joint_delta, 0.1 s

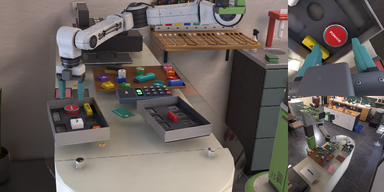R joints 29 82 -94 83 82 -85 -12, 945 61 1079, 0 0 -100, 92 -40 0, 62. Torso joints 586. Base. Camera 951 1457 1660, -18 -90 -38, -98 19 3

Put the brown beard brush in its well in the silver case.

R563494502560489490572476 B500500500
